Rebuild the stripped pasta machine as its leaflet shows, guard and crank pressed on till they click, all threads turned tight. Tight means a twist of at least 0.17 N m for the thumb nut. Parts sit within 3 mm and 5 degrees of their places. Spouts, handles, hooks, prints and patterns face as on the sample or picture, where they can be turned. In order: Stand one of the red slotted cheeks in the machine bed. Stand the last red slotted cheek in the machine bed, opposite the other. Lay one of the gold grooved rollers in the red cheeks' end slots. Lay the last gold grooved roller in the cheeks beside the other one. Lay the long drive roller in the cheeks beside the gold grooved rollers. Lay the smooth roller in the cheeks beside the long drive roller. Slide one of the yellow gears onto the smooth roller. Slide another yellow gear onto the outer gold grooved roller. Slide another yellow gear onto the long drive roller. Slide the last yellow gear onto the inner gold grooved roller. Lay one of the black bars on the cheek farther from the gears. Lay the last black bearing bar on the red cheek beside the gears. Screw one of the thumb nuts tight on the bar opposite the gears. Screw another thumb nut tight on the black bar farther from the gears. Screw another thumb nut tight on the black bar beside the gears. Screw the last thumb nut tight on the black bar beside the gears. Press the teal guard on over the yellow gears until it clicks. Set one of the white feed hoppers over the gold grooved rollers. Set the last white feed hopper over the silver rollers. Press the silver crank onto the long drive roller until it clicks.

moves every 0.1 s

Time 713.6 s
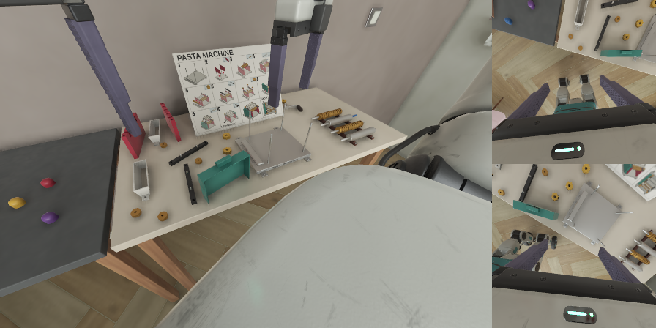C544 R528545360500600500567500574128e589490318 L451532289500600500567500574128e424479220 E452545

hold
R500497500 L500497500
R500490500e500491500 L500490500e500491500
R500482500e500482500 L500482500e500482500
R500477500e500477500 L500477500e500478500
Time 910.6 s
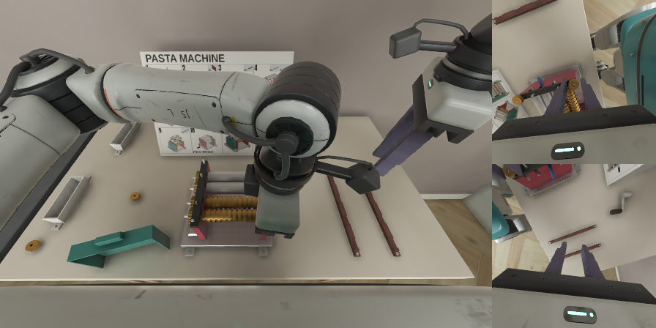C553 R568570306500600500547500588037e628510262 L511589283499600500485500401035e441532306 E500553

hold
L500500500
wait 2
L500500500500477500500
L500500500500454500500
L500500500500446500500
L500500500500445500500
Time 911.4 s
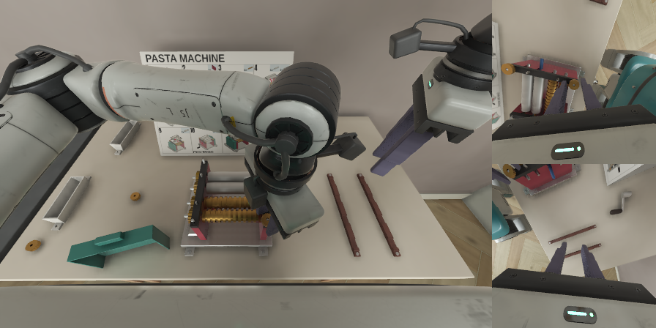C553 R568570306501600500547500588037e628510262 L511589283500600500539500408035e441532306 E500553

L500500500500445500500
L500500500500444499500
L500500500500444499500
L500500500499445500500
L500500500499445500500
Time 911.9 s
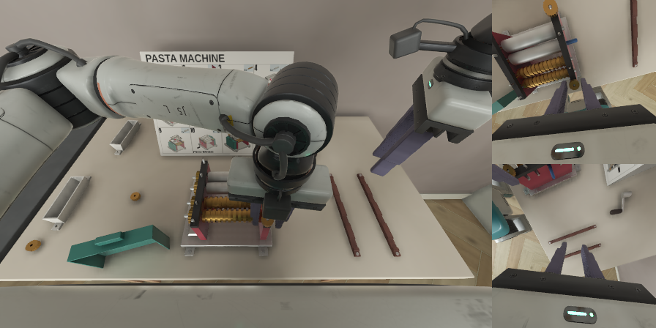C553 R568570306501600500547500588037e628510262 L511589283500600499600500498035e440530306 E500553

L500500500500445500500
L500500500500445500500
L500500500500444500500
L500500500500444500500
L500500500500445500500
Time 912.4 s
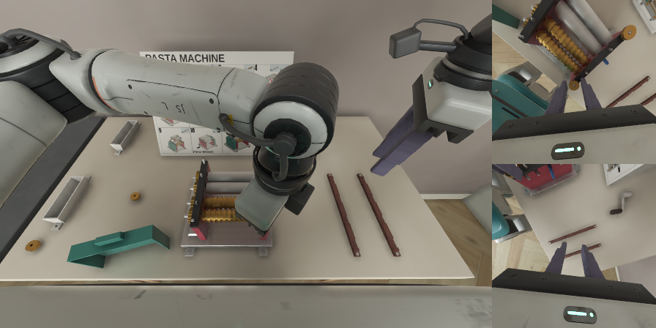C553 R568570306501600500547500588037e628510262 L511589283500600500552500586035e440527306 E500553

L500500500500445500500
L500500500500445500500e500490499
L500500500500445499500
L500500500500444499500
L500500500499444500500
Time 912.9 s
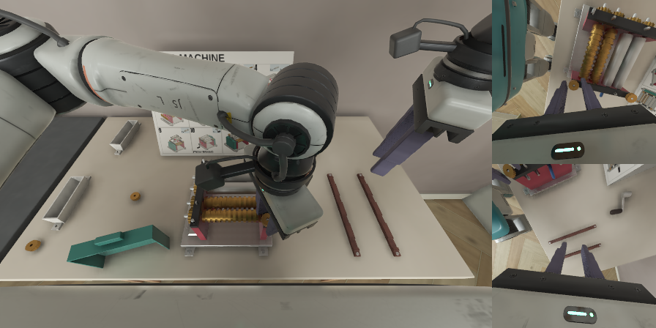C553 R568570306501600500547500588037e628510262 L511589283500600500452500588035e439523306 E500553

L500500500499445500500
L500500500500445500500
L500500500500445500500
L500500500500445500500
L500500500500444500500
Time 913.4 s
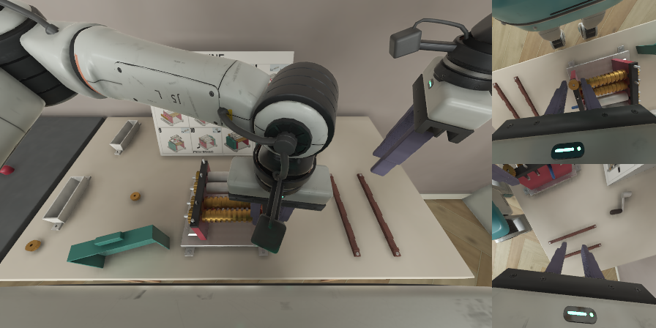C553 R568570306501600500547500588037e628510262 L511589283500600500400500502035e439520305 E500553

L500500500500444500500
L500500500500445500500
L500500500500445500500
L500500500499448500465
L500499500499468500500
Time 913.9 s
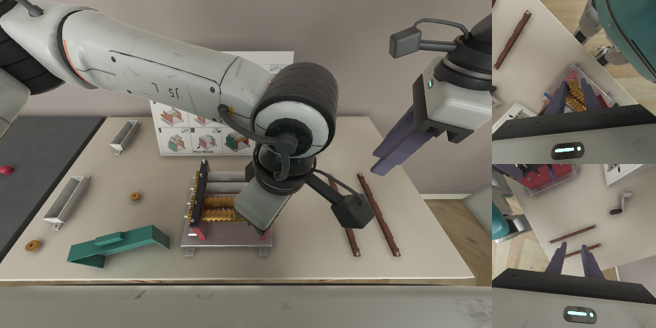C553 R568570306501600500547500588037e628510262 L511589283500600500443500418034e439515304 E500553

L500500500500489500500
hold
hold
hold
L500500500500523500500
L500500500500546500500
